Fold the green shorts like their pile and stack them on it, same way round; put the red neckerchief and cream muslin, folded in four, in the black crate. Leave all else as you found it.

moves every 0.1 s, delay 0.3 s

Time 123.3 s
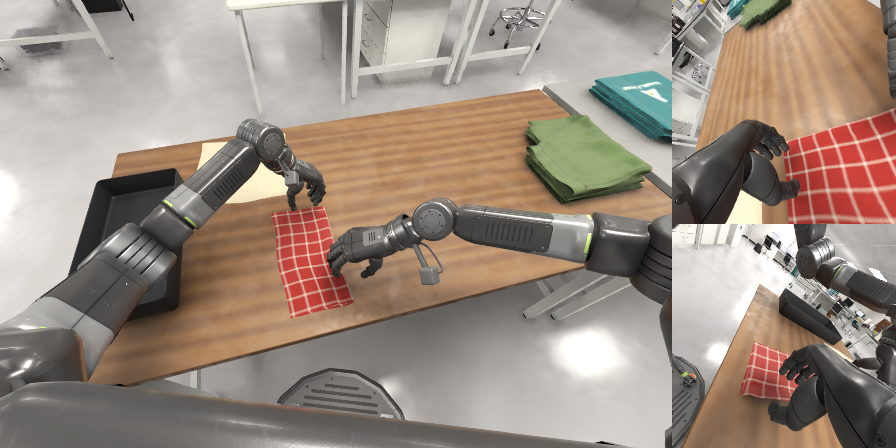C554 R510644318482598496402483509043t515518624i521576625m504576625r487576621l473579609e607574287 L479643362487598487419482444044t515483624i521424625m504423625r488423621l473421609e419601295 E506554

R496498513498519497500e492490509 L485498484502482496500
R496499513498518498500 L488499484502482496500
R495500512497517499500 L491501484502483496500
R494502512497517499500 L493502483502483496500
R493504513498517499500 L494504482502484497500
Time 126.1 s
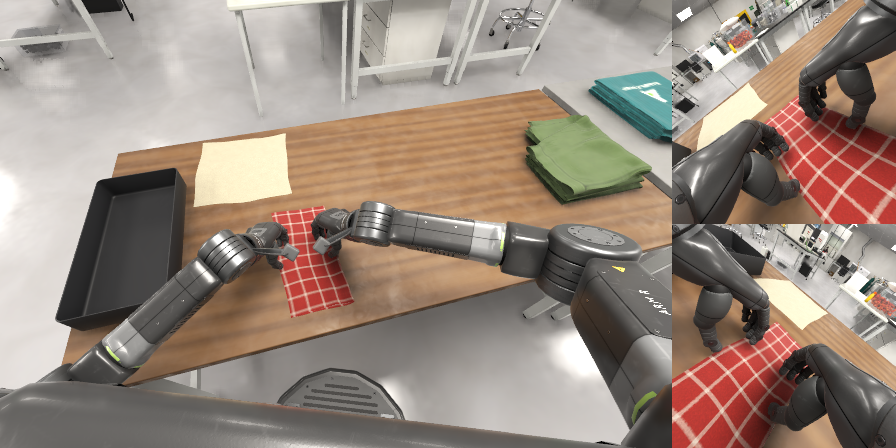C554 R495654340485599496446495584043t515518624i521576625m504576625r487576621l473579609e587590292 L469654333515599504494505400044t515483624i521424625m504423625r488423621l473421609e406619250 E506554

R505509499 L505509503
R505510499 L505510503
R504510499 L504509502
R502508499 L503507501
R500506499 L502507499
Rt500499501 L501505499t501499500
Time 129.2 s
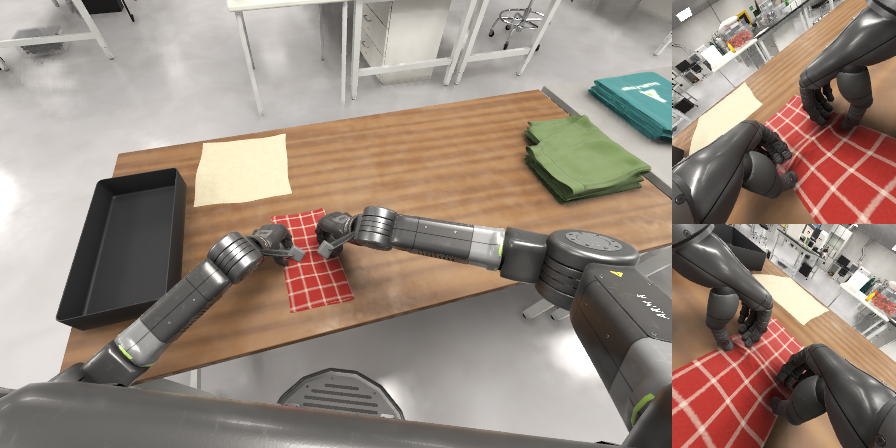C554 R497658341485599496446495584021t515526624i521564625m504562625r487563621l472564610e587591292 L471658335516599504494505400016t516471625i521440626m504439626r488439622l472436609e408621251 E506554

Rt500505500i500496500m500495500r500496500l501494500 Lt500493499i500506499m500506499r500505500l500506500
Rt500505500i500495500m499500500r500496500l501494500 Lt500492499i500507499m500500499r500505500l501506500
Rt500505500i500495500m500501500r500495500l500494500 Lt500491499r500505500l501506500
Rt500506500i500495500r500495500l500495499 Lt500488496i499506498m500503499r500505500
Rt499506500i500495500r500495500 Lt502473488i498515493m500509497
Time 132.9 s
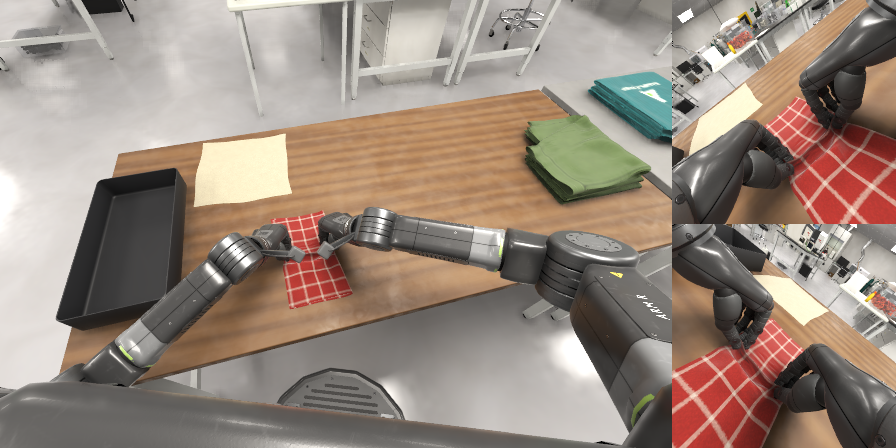C554 R497658341484599496446495584000t515540625i521554626m504554624r487547622l472549609e587592292 L471658335516599505494506400000t515460625i521446626m503447625r488453622l473451610e408621251 E506554

R502475501501503500500i497473487 L499475499
R502472500501503499500 L499472499500503501500
R501471501501502499500 L499471499
R501471501501502500500t505542475m501489495 L499470500501503501500t506459476
R501471500502502500500e504486506 L499470500501503502500
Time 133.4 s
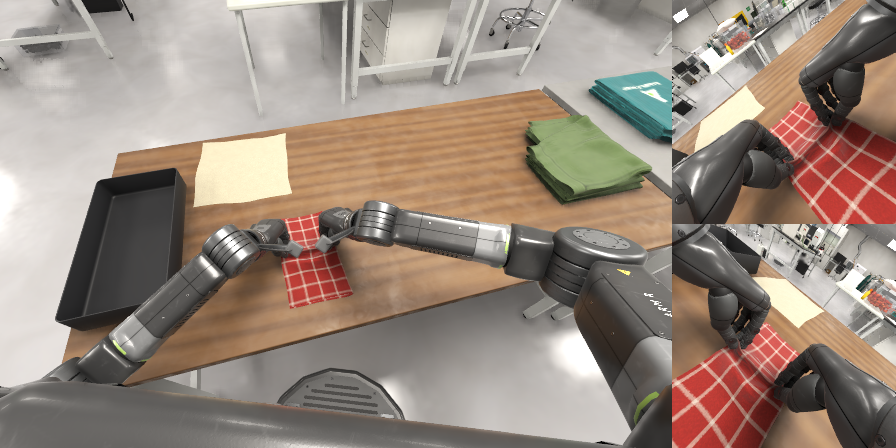C554 R497650340485599497449495586000t516541625i522554627m504555624r487547622l472549609e589589292 L471650334515599503492504400000t515460625i521446626m503447625r488453622l473451610e406619254 E506554

R501471500 L498470500502503502500
R500471500503500499500 L498470499503502501500
R500471500503500499500 L498470500503502501500
R501471500504500500500 L499470500503502502500
R501470501504500500500 L499470501503502502500
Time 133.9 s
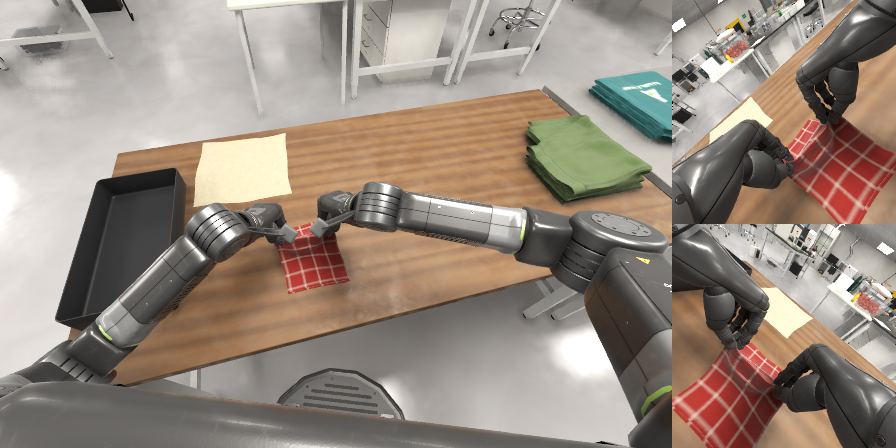C554 R497636341485599499452493587000t516541625i522554627m505555625r487547622l472549609e591582294 L470636335513599504487506401000t515460625i521446626m503448625r488453622l473451610e404616259 E506554

R501470500504499500500 L498470501504503502500
R500471500504499499500 L498471501504503502500
R500471500504499499500e502484505 L498470501504502502500
R499470500504499500500e501483505 L498470501504502501500i498527487
R500470500504499500500e500483505 L498470501504502501500
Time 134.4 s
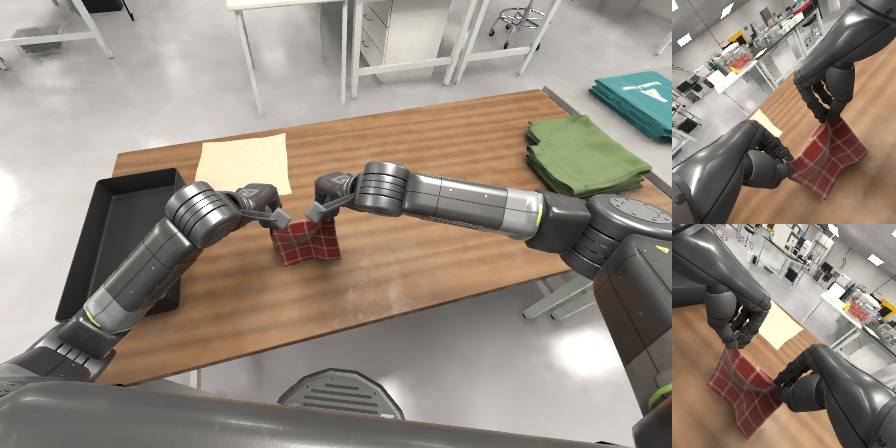C554 R496622341485599506451488586000t516541625i522554627m505555625r487547622l472549609e592577296 L469622335511599510483512402000t515460625i521446627m503448625r488453622l473451610e403613266 E506554

R500471500504499500500 L498470502504502502500m502512495
R500473499504500500500 L499472502503502502500
R499476499503500500500 L499476502503502501500t505459476m501512494
R499482499 L499482500502502501500i497528487
R499487499501500500500 L499486500
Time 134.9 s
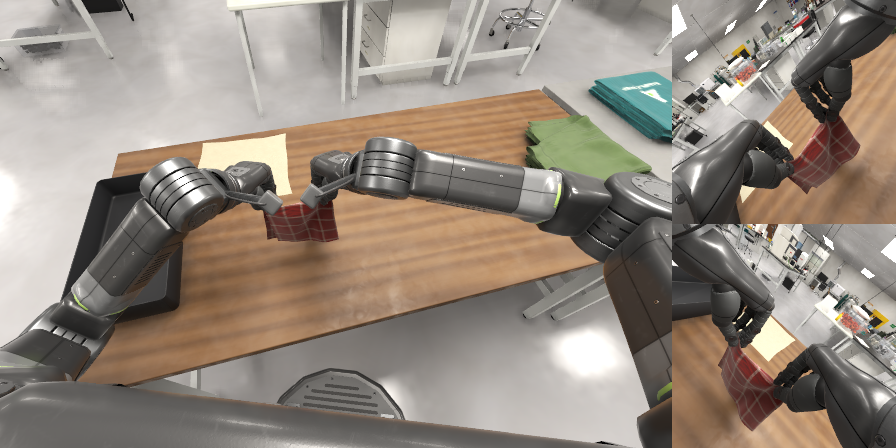C554 R495608342485598512450482585000t516541625i522554627m505555625r487547622l472549609e592570298 L468608337509598516480518404000t516459625i521446627m505448625r488453622l473451610e403609273 E506554

R500492499501500500500 L500492500t505458476
hold
Lt505458475i496528486
Lt505458475
hold
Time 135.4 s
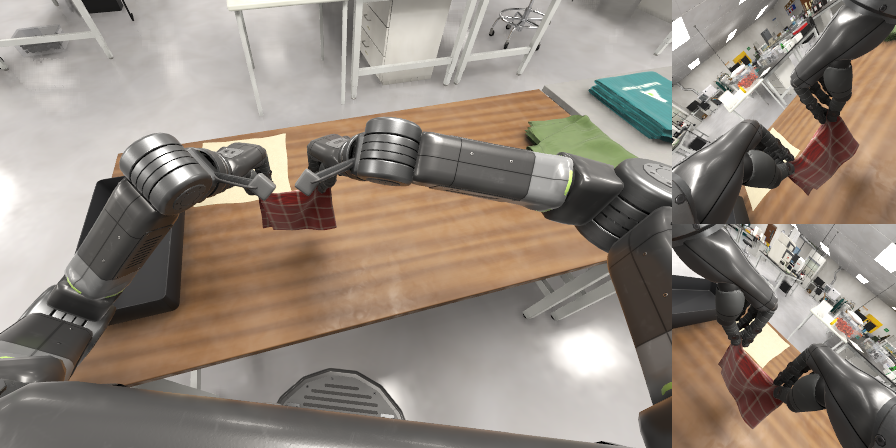C554 R495602342485598515450480584000t516541625i522554627m505555625r487547622l472549609e592567299 L468602338509598518477519405000t516459625i522446627m503448625r488453622l473451610e404607276 E506554

hold
hold
hold
hold
hold
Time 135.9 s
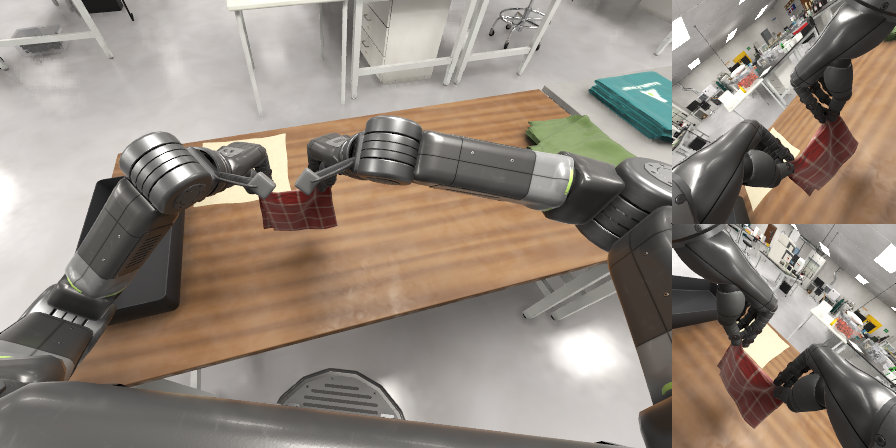C554 R495601342485598515450480584000t516541625i522554627m505555625r487547622l472549609e592567299 L468602338509598518477519405000t516459625i522446627m503448625r488453622l473451610e403607276 E506554

R501499499
hold
hold
hold
hold
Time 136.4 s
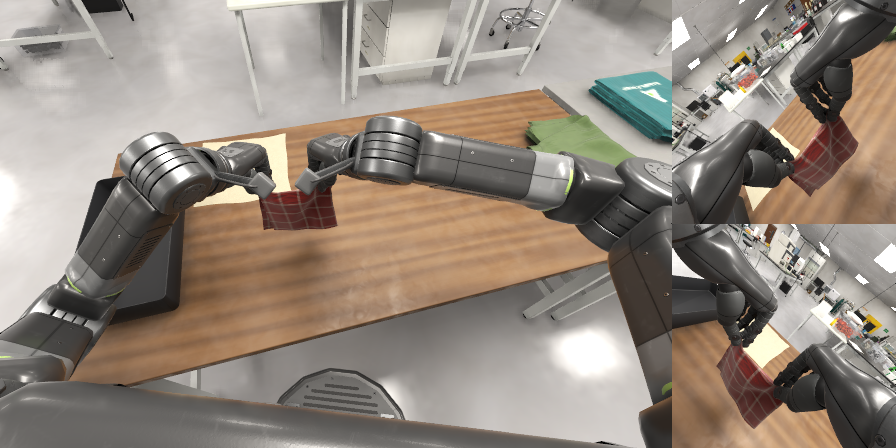C554 R495602342485598515450480584000t516541625i522554627m505555625r487547622l472549609e592567299 L468602338509598518477519405000t516459625i522446627m503448625r488453622l473451610e403607276 E506554

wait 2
B500501502
B501506510
B502514524
L498499499 B503523539
B504530552
B504536562
B504541569
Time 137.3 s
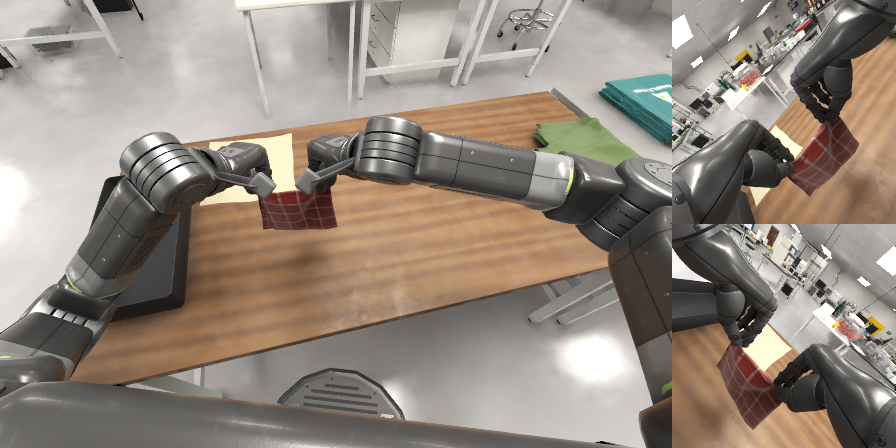C554 R494601342485598515450479584000t516541625i522554627m505555625r487547622l472549609e587568302 L467601338508598518477519405000t516459625i522446627m503448625r488453622l473451610e399607275 E506554

B504543572
B504542572
Lm502512494 B503539567
B503535560
B503530551
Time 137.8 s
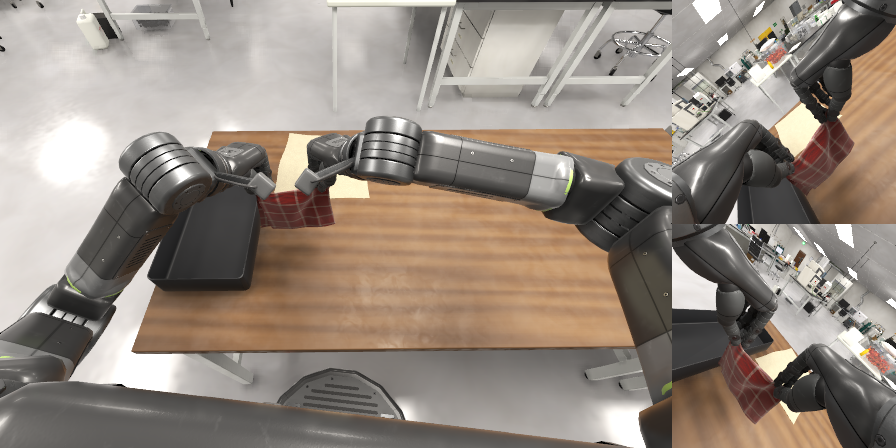C554 R495602342485598515450480584000t516541625i522554627m505555625r487547622l472549609e588567302 L468602337509598518477519405000t516459625i522446627m503448625r488453622l473451610e400607274 E506554

B503522539
B502513523
hold
hold
hold
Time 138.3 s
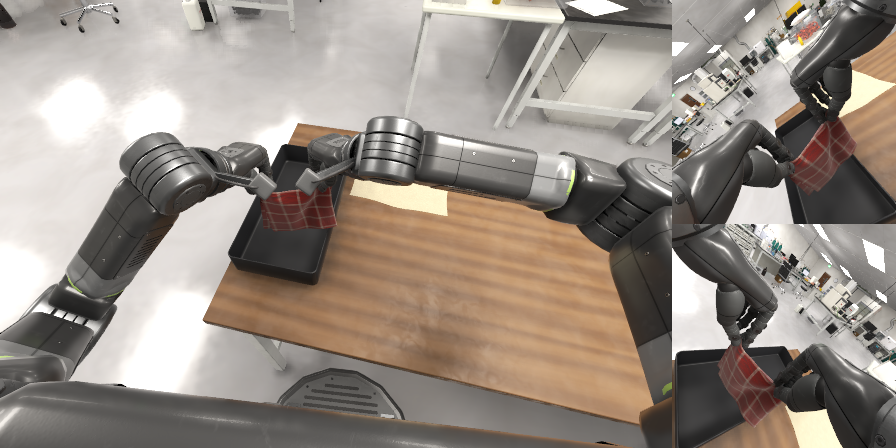C554 R496601342486598515450480584000t516541625i522554627m505555625r487547622l472549609e593567299 L469602337509598518477519405000t517459625i522446627m507448626r488453622l473451610e405607276 E506554

hold
hold
hold
hold
hold
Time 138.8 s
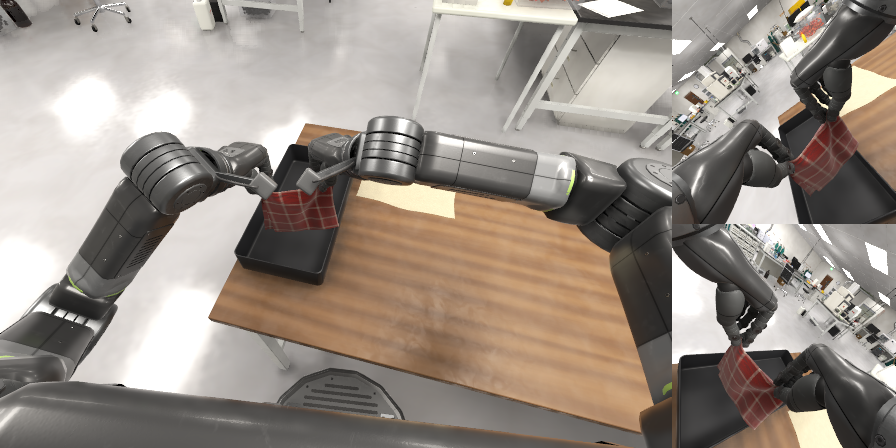C554 R494602342485598515450480584000t516541625i522554627m505555625r487547622l472549609e591568299 L468601338509598518477519405000t517459625i522446627m507448626r488453622l473451610e403607277 E506554

hold
hold
hold
R500499502 L500499503500501500500
R500499506501501500500 L500499507501502500500
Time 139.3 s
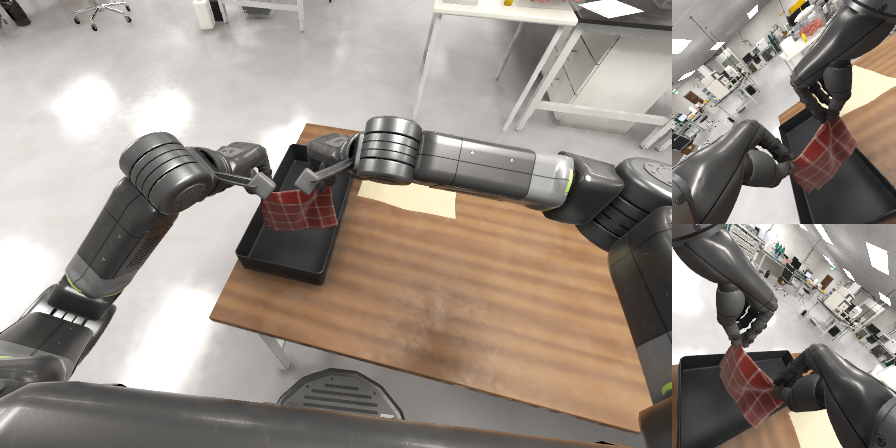C554 R495602342485598515450480584000t516541625i522554627m505555625r487547622l472549609e592567299 L468602338509598518477519405000t517459625i522446627m507448626r488453622l473451610e403607276 E506554

R500499511501502499500 L501499513501503501500
R501499514502502499500 L501499518502504501500
R501499518502503499500 L501499523502506501500
R501499521502503500500 L501499526502507501500
R501499522502504499500 L501499527502507501500
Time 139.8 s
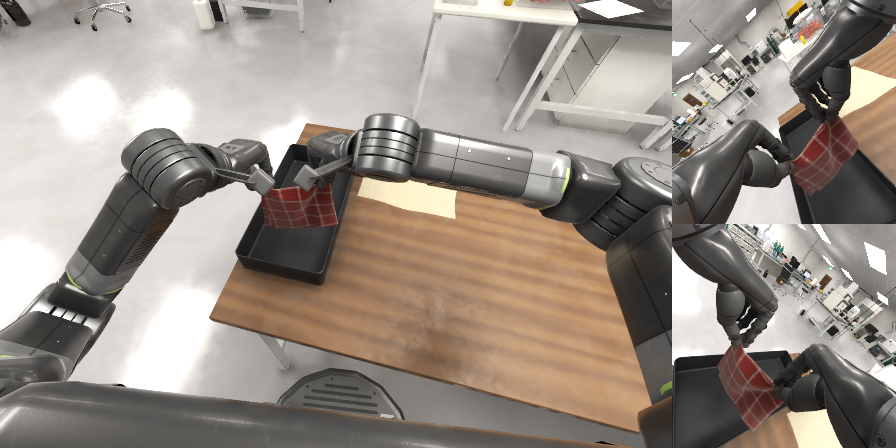C554 R495602345486598516451480585000t516541625i522554627m505555625r487547622l472549609e590567300 L468602342509598518474520405000t517459625i522446627m507448626r488453622l473451610e404606278 E506554

R501500522503504499500 L502499527503506501500
R501500522503503499500 L502499527503506501500
R502500522502503499500 L503499526503507501500
R503499522502503499500e492496504 L503500526503507501500
R503500522503504499500e491496504 L503500527502506501500
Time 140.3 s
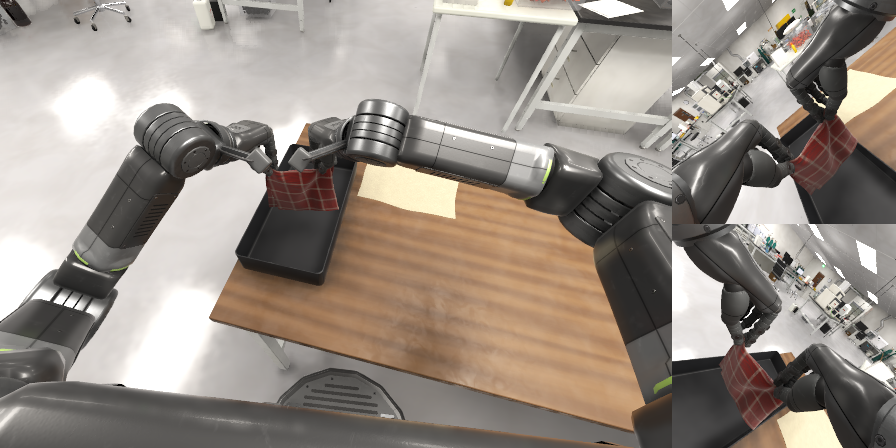C554 R495602356489597520456477587000t516541625i522554627m505555625r487547622l472549609e586567301 L468602355509597521464522410000t517459625i522446627m507448626r488453622l473451610e405604282 E506554

R504501522503504499500 L504500527502506501500
R504500521502504499500 L504500526502506501500
R505501522502504499500 L505501526503506501500
R505501523502503499500 L505500527503506501500
R505502524502503498500 L506501528502506501500
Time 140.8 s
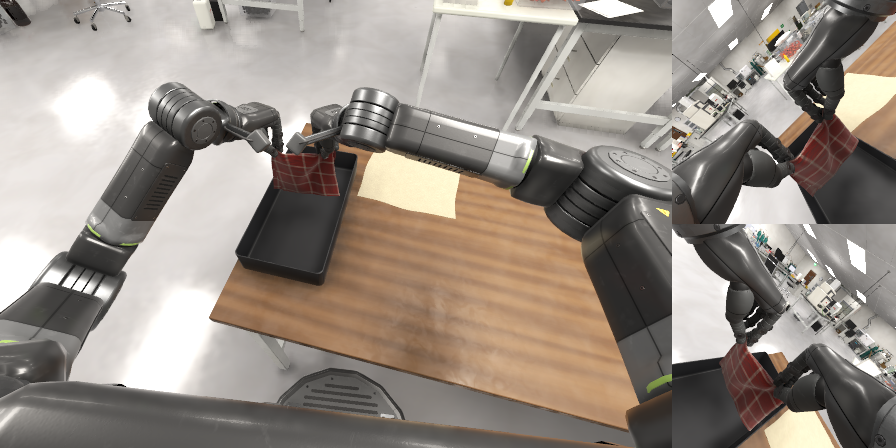C554 R496603368492597524461475588000t516541625i522554627m505555625r487547622l472549609e582566303 L469603369510597523453524415000t517459625i522446627m507448626r488453622l473451610e408600289 E506554

R505502525502504498500 L506502529502506501500
R505503525502504498500 L506503529502506502500
R506504525502503499500 L506504529503505502500
R506505524502503498500e486497503 L507504528503505501500
R506505523 L507505527503505501500
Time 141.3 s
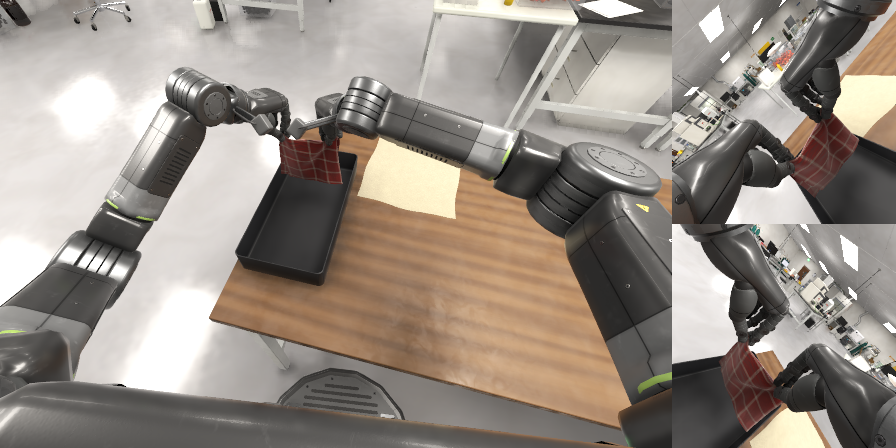C554 R498604381497596527465474590000t516541625i522554627m505555625r487547622l472549609e576566305 L472604384510596525444526421000t517459625i522446627m507448626r488453622l473451610e414596296 E506554

R505506522502502498500 L506506525503505502500
R505507521502502498500 L506507523503504502500
R505508519502502498500 L505508522503504501500
R505509517502501498500 L505509519503504501500
R505513514502500497500 L505512516503503501500
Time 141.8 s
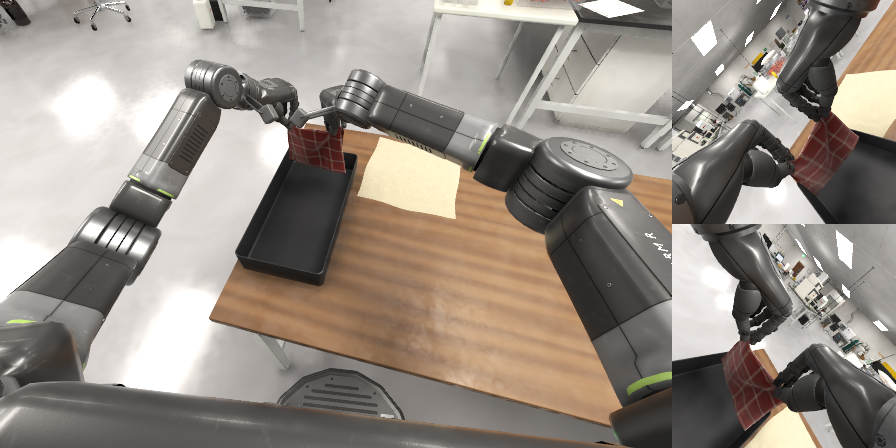C554 R500607393500596529468473591000t516541625i522554627m505555625r487547622l472549609e568566306 L475607398510596527437527428000t517459625i522446627m507448626r488453622l473451610e422592303 E506554

R504517512503500497500 L504516514503503502500
R504520510 L504519511503503502500
R504520507502499499500 L503520508
R503516505 L502516505502501501500
R502511503501500499500 L501511503
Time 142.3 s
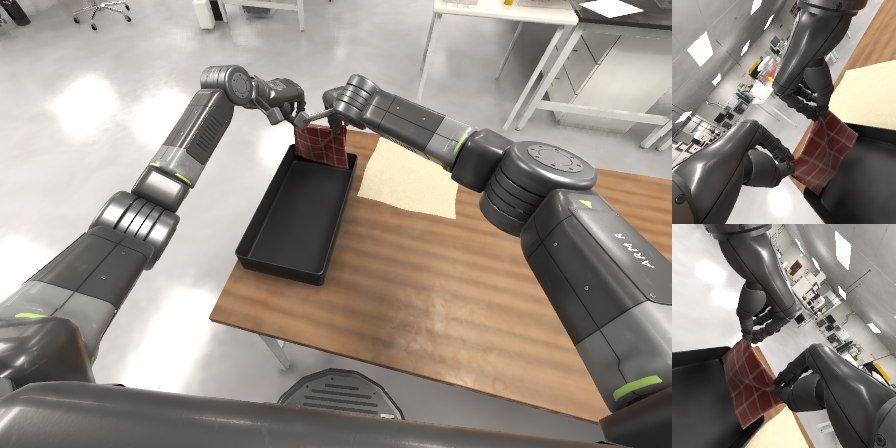C554 R502613401505595532468471590000t516541625i522554627m505555625r487547622l472549609e562568306 L477613407510595531432529432000t517459625i522446627m507448626r488453622l473451610e428590306 E506554

R502505500501500499500 L501505501501501500500
R501501499
hold
hold
hold
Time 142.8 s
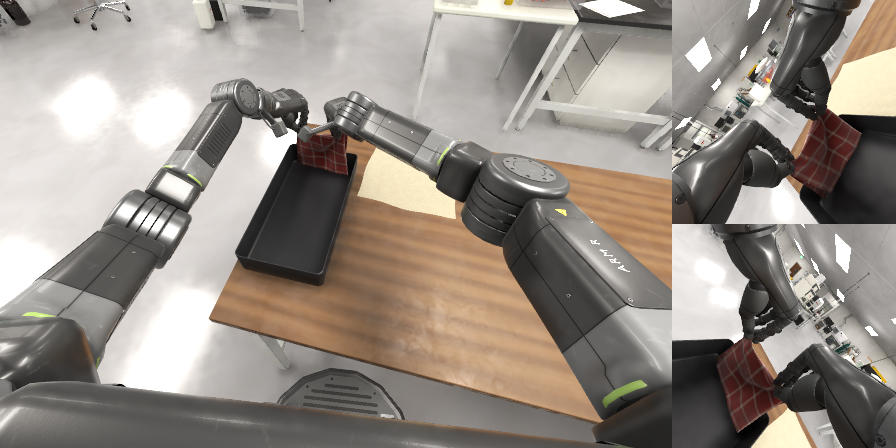C555 R503621404506594534467470589000t516541625i522554627m505555625r487547622l472549609e558571305 L477621410510594533430530435000t517459625i522446627m507448626r488453622l473451610e432590306 E506554

hold
hold
hold
hold
hold
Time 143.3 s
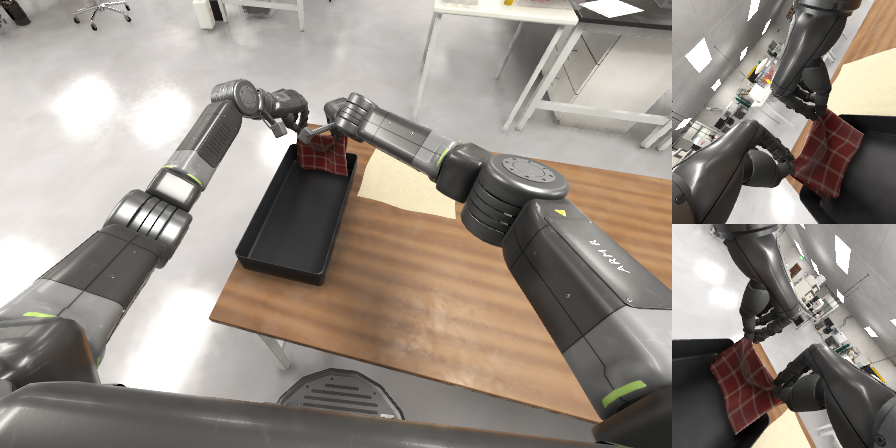C555 R503621404506594534467470589000t516541625i522554627m505555625r487547622l472549609e558571305 L477621410510594533430530435000t517459625i522446627m507448626r488453622l473451610e432590306 E506554

hold
hold
hold
hold
hold
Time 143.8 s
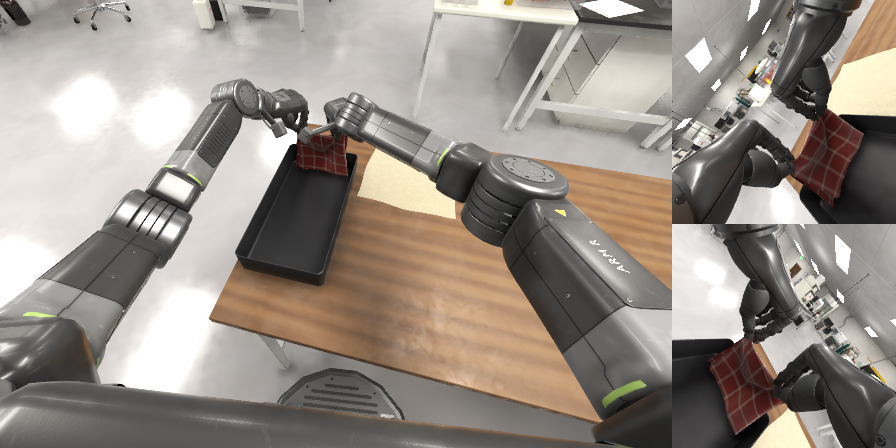C555 R503621404506594534467470589000t516541625i522554627m505555625r487547622l472549609e558571305 L477621410510594533430530435000t517459625i522446627m507448626r488453622l473451610e432590306 E506554

hold
R502501499 L501501500
R502504500 L501504501
R502507500 L501507501
R502509500 L501508500501500501500
R501509497 L500509497
R500509493 L499509493
R499508488 L498508488501500500500
R498507484e510504499 L497507484
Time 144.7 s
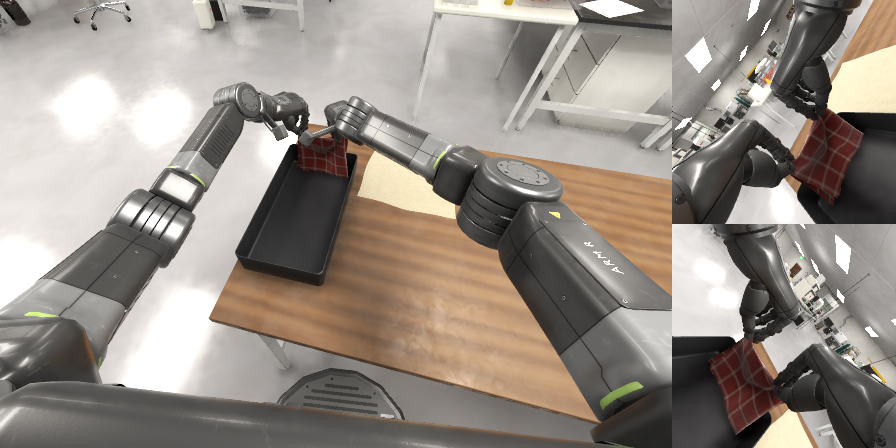C555 R503624405506594534467470589000t516541625i522554627m505555625r487547622l472549609e556573305 L477624411510594533430530435000t517459625i522446627m507448626r488453622l473451610e433590307 E506554

R498507482501500499500 L496507482501500500500
R497507482 L497507483501500500500
R498509483501500500500 L497508484501500500500
R498509485501500500500 L497508486
R498509487 L497509487501500500500
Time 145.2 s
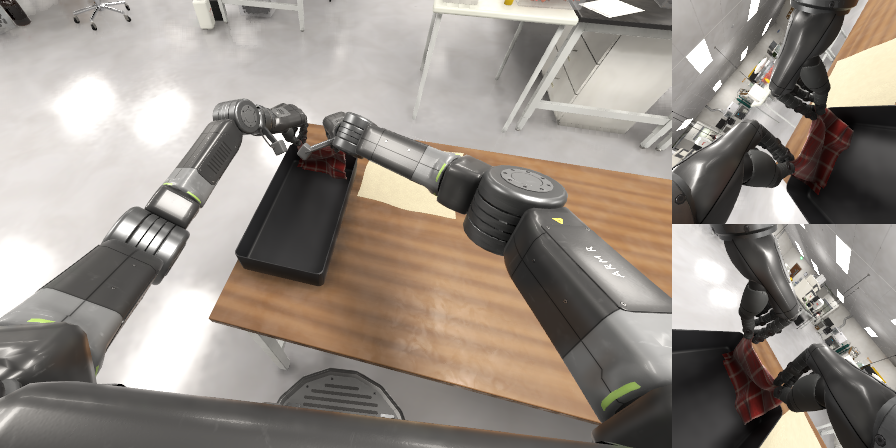C554 R502629399507594535467469589000t516541625i522554627m505555625r487547622l472549609e561576304 L476629405509593534430531435000t517459625i522446627m507448626r488453622l473451610e427598300 E506554

R498510487 L497510487
R499510487501500500500 L498510487
R499511487 L498510487501500500500
R499511487 L498511487
R499510488 L498511488
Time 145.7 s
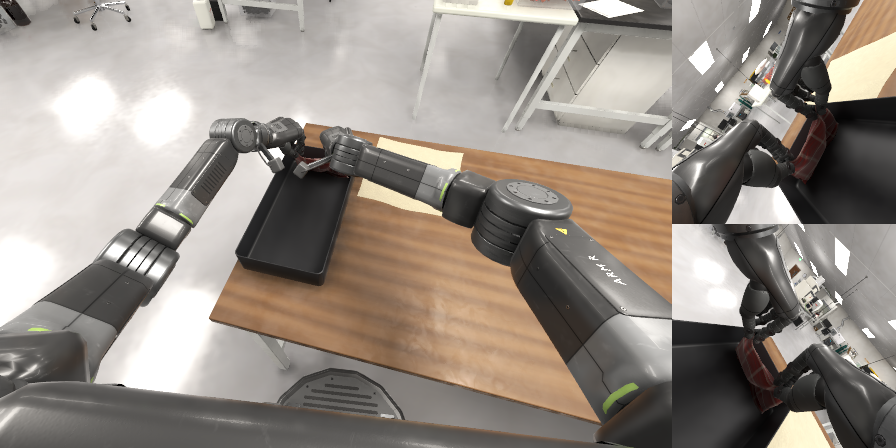C554 R500634392507593536467468589000t516541625i522554627m505555625r487547622l472549609e564581302 L475634398510593535430532436000t517459625i522446627m507448626r488453622l473451610e423603295 E506554

R498510487 L498510488
R498510487 L497510487
R498510487e501505498 L497510487
R498510487 L497510487
R498509487 L498509487
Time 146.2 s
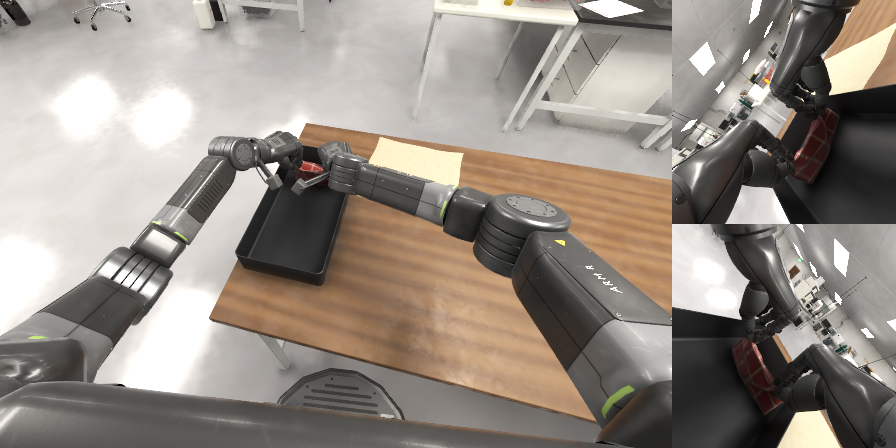C554 R499640387507593536467468589000t516541625i522554627m505555625r487547622l472549609e565585300 L473640393510593536431532436000t517459625i522446627m507448626r488453622l473451610e420607289 E506554

R498509486 L498509486
R498509486 L498508486
R498509486 L498508486
R498508486 L497508486
R498507486 L497508486
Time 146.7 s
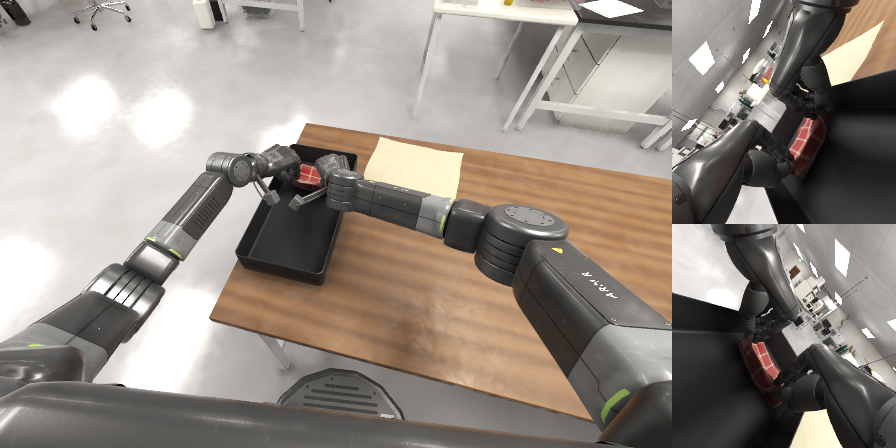C554 R497645381507593536467468589000t516541625i522554627m505555625r487547622l472549609e566588298 L472645387510593536431532436000t517459625i522446627m507448626r488453622l473451610e418610285 E506554

R498506487 L498506487
R499505488 L498504488
R499503490 L499503490
R500502493 L499502493
R500500496
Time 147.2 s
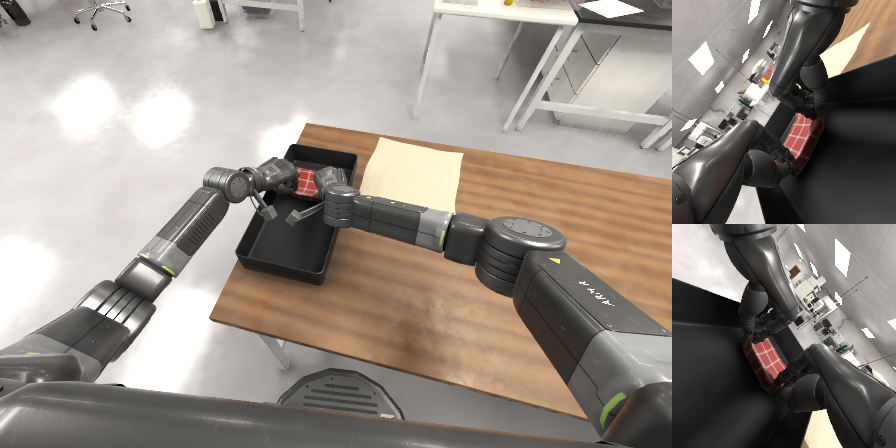C554 R496649374507593536467468589000t516541625i522554627m505555625r487547622l472549609e567592296 L470649380510593536431532436000t517459625i522446627m507448626r488453622l473451610e414613278 E506554

hold
hold
R500500497501500500500 L500500497
R499502495 L500502495500501500500
R498504494 L500503494
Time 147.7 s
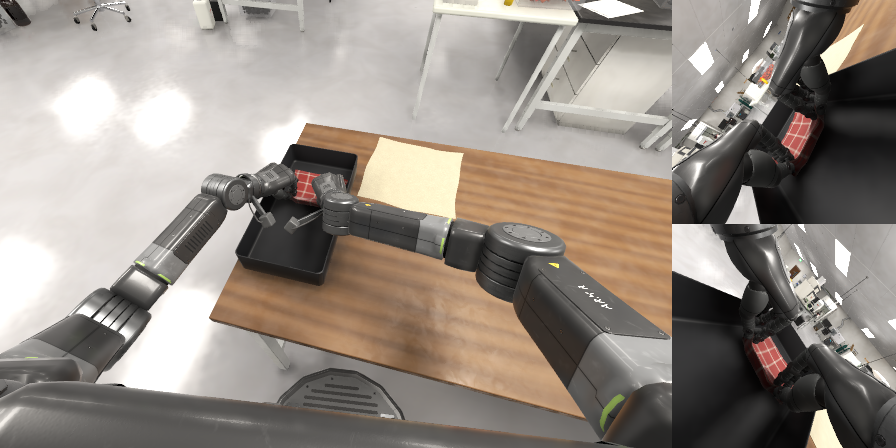C554 R495651372507593536467468589000t516541625i522554627m505555625r487547622l472549609e568593295 L470651378510593536431532436000t517459625i522446627m507448626r488453622l473451610e414613277 E506554

R498503495 L500503494
Re498498501
R500500498
L501499499
hold
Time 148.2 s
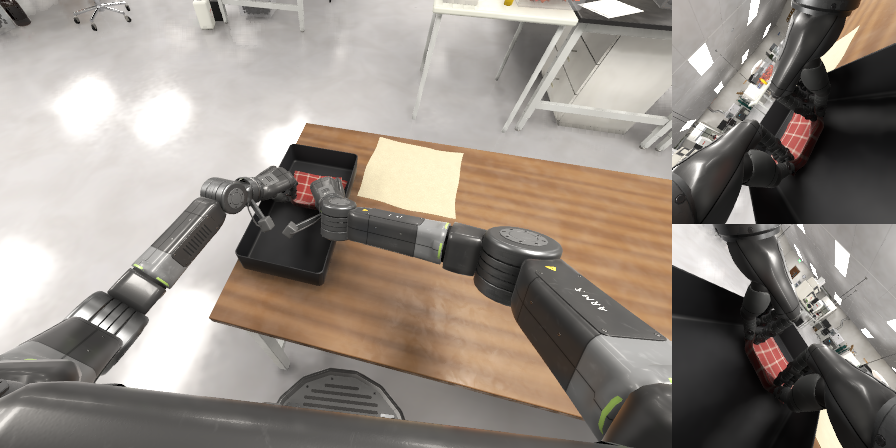C554 R494652370507593537467467588000t516541625i522554627m505555625r487547622l472549609e567595295 L470652376510593536430532436000t517459625i522446627m507448626r488453622l473451610e413614275 E506554

hold
R501498499
hold
L501498498
R501498499
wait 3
R501499498t504538479i496476489m500491496r500501500l500502501 Lt504462479i496525488m498511494r500499500l499499500
Rt502520491i498489495m500498498r500508501l498507501 Lt501480490i498510495m497503496r499492500l498492501
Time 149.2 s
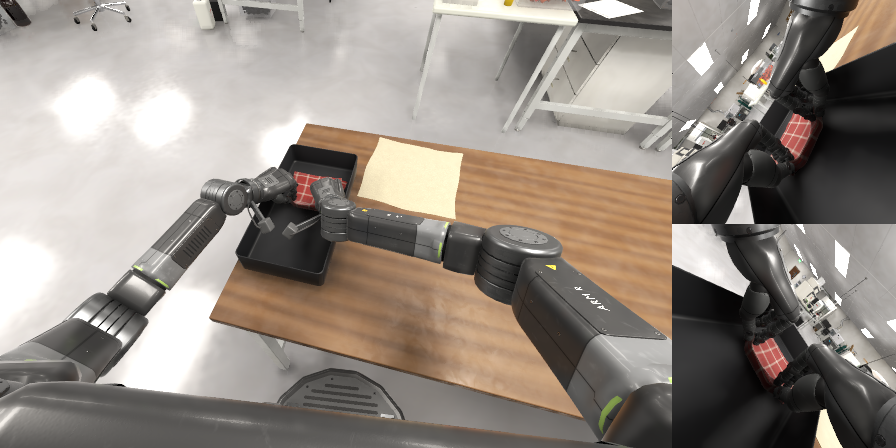C554 R494652370507593537467467588000t516541625i522554627m505555625r487547622l472549609e567594295 L470652376510593536430532436000t517459625i522446627m507448626r488453622l473451610e413614275 E506554

Rt500498498i499506499m499506500r500511500l500513501 L501498498t499502498i498497498m497493499r499483502l499487500
Rt499490500i499509499m500508500r500511500l501510500 Lt498511500i499489500m498490500r500489500l501486500
Rt499487500i499510498m500507500r501508499l501508500 Lt499513501i499491499m499491501r501492499
Rt499490501i499507500r500507500l501506499 Lt499510501i500494499m499494500l501495499
Rt500497500i500502500r500504500 Lt500503500i500500499m500499500r500497500
hold
Rm500499500l500501500
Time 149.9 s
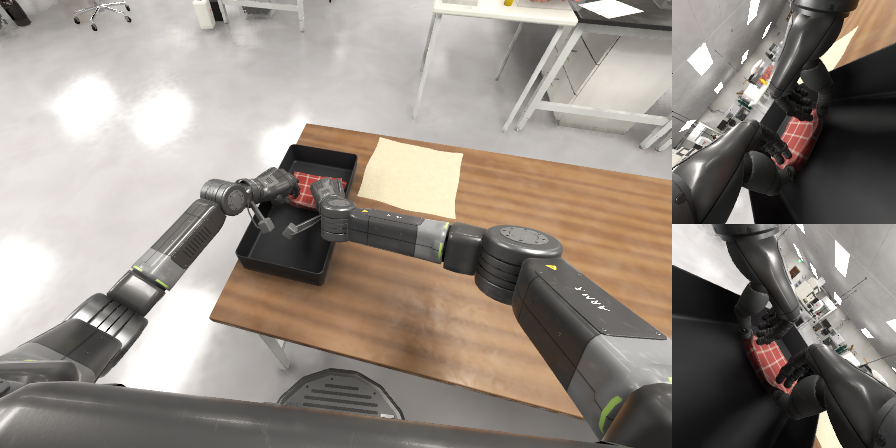C554 R494652370507593537467467588014t515533624i521562625m504562625r487560621l472562610e567594295 L470652376510593536430532436015t515467624i521437626m504438625r487439622l472436610e413614275 E506554

R500498498i500499500
L500499498
R500499497
R501499498
hold
hold
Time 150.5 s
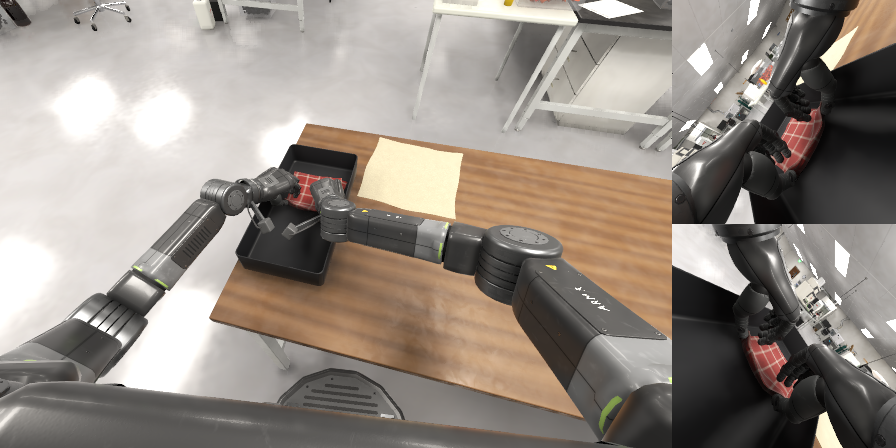C554 R494652370507593537467467588018t515530624i521563625m504563625r487564621l473566609e567594295 L470652376510593536430532436018t515470624i521437625m504437625r487436622l473434609e412614275 E506554

hold
R500499496 L500498496
R499499493 L500498493501500500500
R498498489 L499498489
R498497488 L498498487
R498496487 L498496486
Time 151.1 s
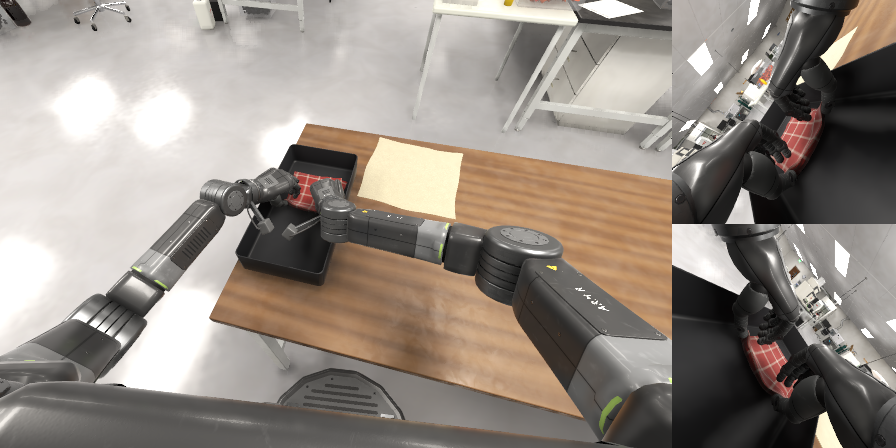C554 R494652369507593537467467588018t515530624i521563625m504563625r487564621l473566609e568595294 L469652375510593536430532436018t515470624i521437625m504437625r487436622l473434609e412614274 E506554

R498494488 L498493487499500500500
R498488489499500500500 L498488489
R499484491498500500500 L498483492498500500500
R499480494497500500500e504490507 L500481494498500500500
R500480496497500501500e504488507 L500480496497500501500
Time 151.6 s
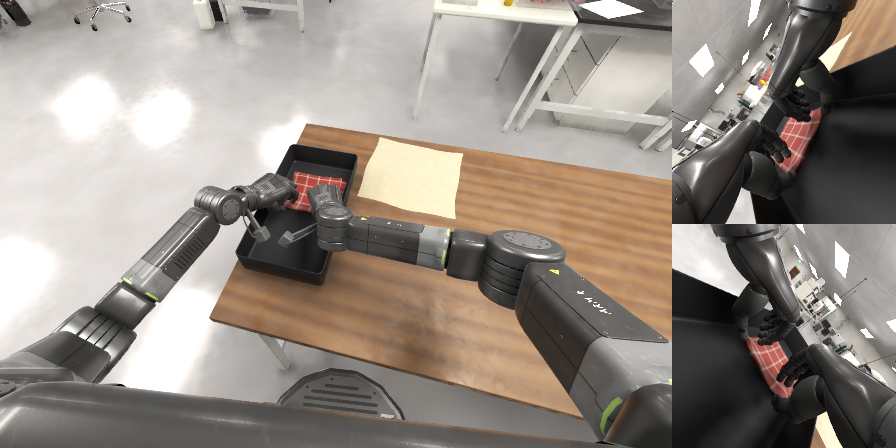C554 R493651364507593537467467588018t515530624i521563625m504563625r487564621l473566609e569596294 L468651369510593536430533436018t515470624i521437625m504437625r487436622l473434609e408615269 E506554

R501480498497501501500 L500481497497499501500
R502481499497501501500 L500480499497499501500
R503482499496501501500 L501482500496499500500
R504482499496501501500 L501481500496499500500
R505483499497502501500 L501483499496499500500
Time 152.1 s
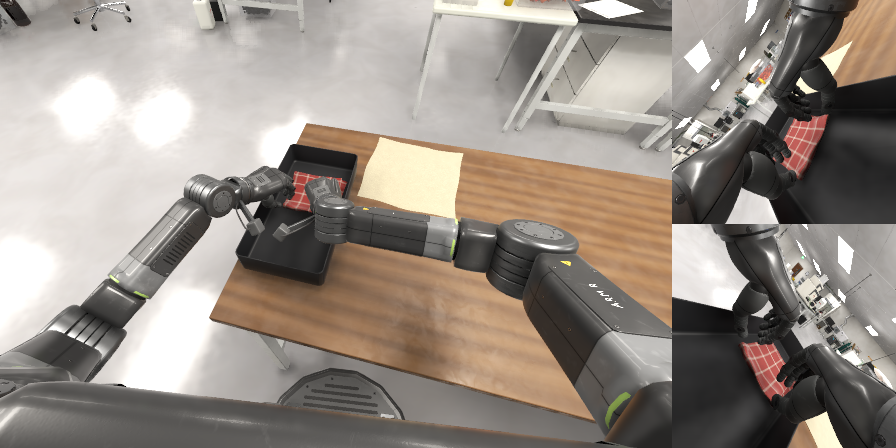C554 R492642361506594533468471590018t515530624i521563625m504563625r487564621l473566609e571591296 L467642367509594532430529434018t515470624i521437625m504437625r487436622l473434609e406613271 E506554

R504485498497502501500 L501484499497499501500
R503488498498501501500 L501488499498499501500
R502491499499500501500 L501491500498499501500
R502495499 L501495499
L501497499
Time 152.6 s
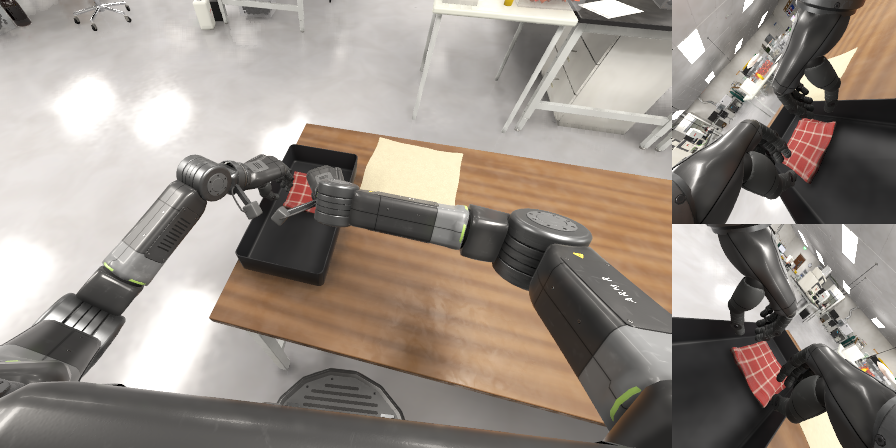C554 R494635361506596527470476592018t515530624i521563625m504563625r487564621l473566609e573588298 L467635367509596527431525432018t515470624i521437625m504437625r487436622l473434609e406610274 E506554

hold
hold
R501499499
hold
R501500499
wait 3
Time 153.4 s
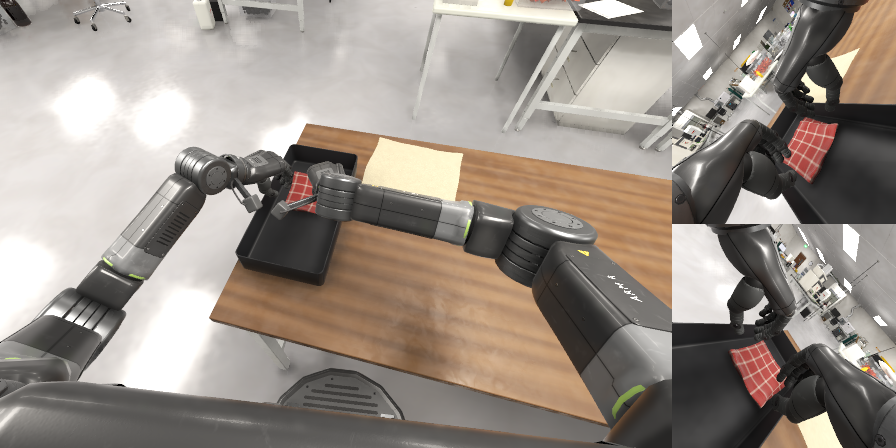C554 R494633361505596526470476592018t515530624i521563625m504563625r487564621l473566609e574587298 L467633367508597525432523431018t515470624i521437625m504437625r487436622l473434609e406610276 E506554

B501499499
B507494492
B518484480
L504500502500500500500 B529473467
L506501504 B536467460
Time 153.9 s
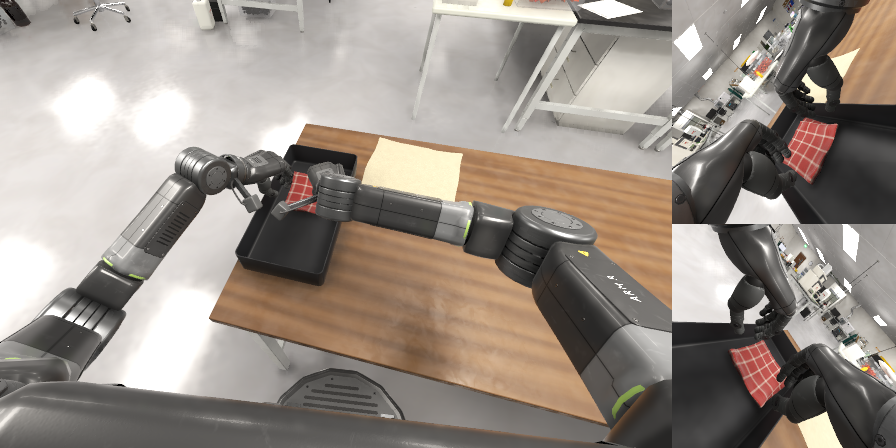C554 R494633361505596526470476592018t515530624i521563625m504563625r487564621l473566609e574587298 L467633367508596525432524431018t515470624i521437625m504437625r487436622l473434609e406610276 E506554

B536466459
B531471465
R496497495500500500500 B521481476
B508493491
hold
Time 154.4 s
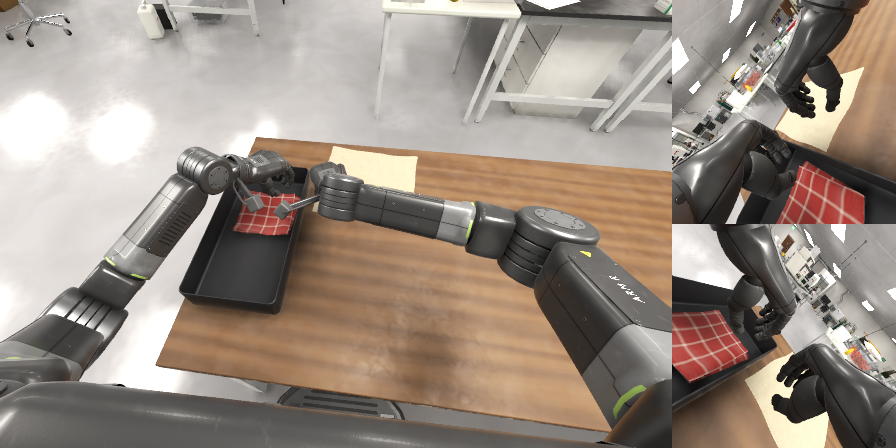C555 R494634360504597526471477593018t515530624i521563625m504563625r487564621l473566609e573587296 L467633366507597525432523431018t515470624i521437625m504437625r487436622l473434609e405610273 E506554

hold
hold
hold
hold
hold
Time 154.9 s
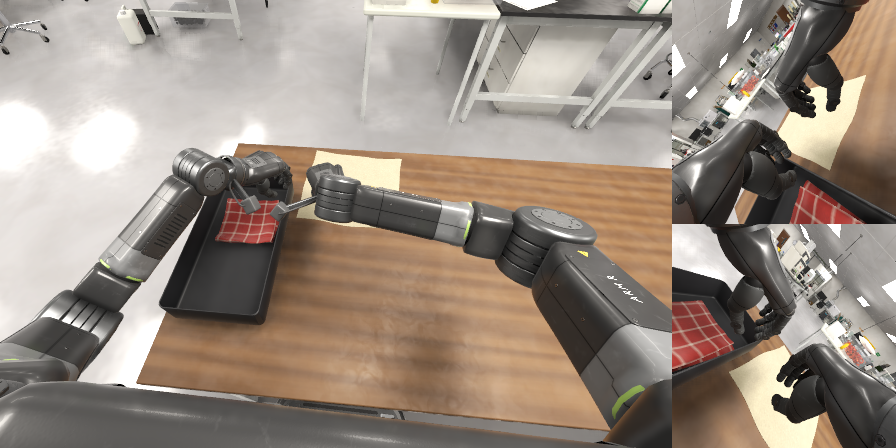C554 R494633361505596526470476593018t515530624i521563625m504563625r487564621l473566609e575587299 L467632367508596526432524431018t515470624i521437625m504437625r487436622l473434609e407610276 E506554

hold
hold
hold
hold
R507499503499501501500t500496500i500504500m500505500r500504500l500504500 L504499503499498500500t500503500i500496500m500496500r500496500l500496500
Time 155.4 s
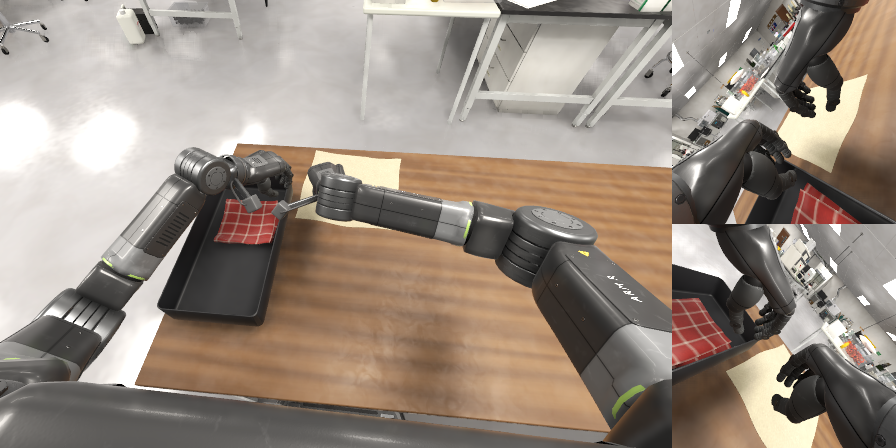C554 R494633361505597526471477593018t515530624i521563625m504563625r487564621l473566609e574587298 L467633367508596525432524431018t515470624i521437625m504437625r487436622l473434609e406610275 E506554

R513499506499502501500t500490500i500510500m500510500r500510500l500510500 L506499508499496500500t500509500i500491500m500490500r500490500l500491500
R520499510498503501500t500489500i500511500m500511500r500511500l500511500 L509498513498494500500t500511500i500489500m500489500r500489500l500489500
R525500512497504501500i500508500 L511499517497492500500
R530500516496505502500 L513499521495490500500
R534501518496506503500 L514499523495488500500
